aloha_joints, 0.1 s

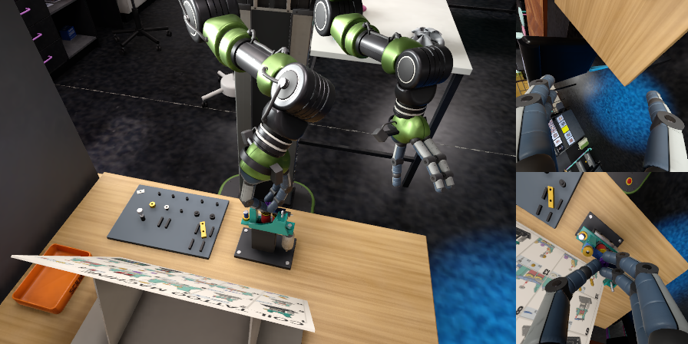R joints -41 29 68 -37 -94 -94, 546 103 1021, -3 5 -100, -66 75 6, 0, tips 0 -9 145, 12 9 146, -12 3 144. L joints 29 -16 118 0 -97 0, 413 404 1009, 61 33 -72, -63 -34 -69, 126, tips 0 75 145, 12 -74 147, -12 -74 147. Torso joints 816. Base. Camera 952 165 1533, -68 -13 -72, -20 98 1
[0.504, -0.288, 2.059, -0.002, -1.699, -0.005, 1.00, 0.000, 0.075, 0.145, 0.012, -0.074, 0.147, -0.012, -0.074, 0.147, -0.713, 0.505, 1.178, -0.646, -1.645, -1.637, 0.00, 0.000, -0.009, 0.145, 0.012, 0.009, 0.146, -0.012, 0.003, 0.144, 0.816, 0.000, 0.000, 0.000]

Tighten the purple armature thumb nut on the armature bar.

[0.504, -0.288, 2.060, -0.001, -1.699, -0.005, 1.00, 0.000, 0.075, 0.145, 0.012, -0.074, 0.147, -0.012, -0.074, 0.147, -0.714, 0.548, 1.108, -0.648, -1.755, -1.463, 0.00, 0.000, -0.010, 0.144, 0.012, 0.011, 0.146, -0.012, 0.003, 0.144, 0.816, 0.000, 0.000, 0.000]
